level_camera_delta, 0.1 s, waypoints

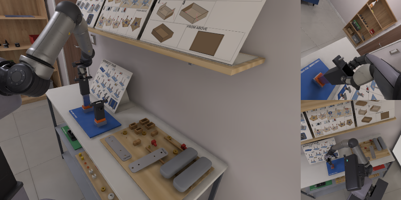R -393 411 1006, 2 100 0, -67 1 75, 23, tips 13 19 105, 20 55 105, 4 55 105, -8 36 47. Base. Camera 655, 3 47 88, 100 -5 0

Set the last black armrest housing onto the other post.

R500499500500500500485t502523493i499490497m500489495r500499501 B500500500
